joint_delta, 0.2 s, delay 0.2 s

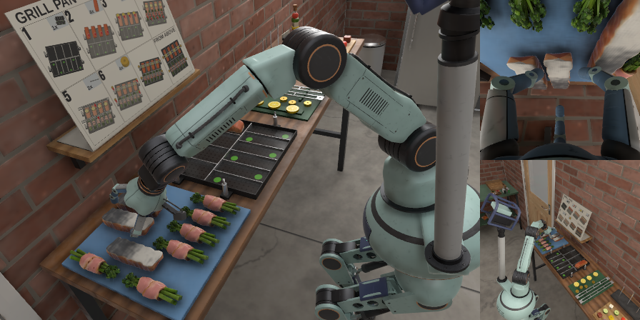R joints -35 29 79 -43 44 9, 596 293 72, 55 -9 -83, 55 79 27, 78, tips 0 -37 147, 35 21 147, -55 32 146. Torso joints 147. Base. Camera 132 789 692, 27 -74 -62, -96 -26 -10

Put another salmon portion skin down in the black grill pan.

R510525506481469517499t500501500i500500500m500500500 B500500500
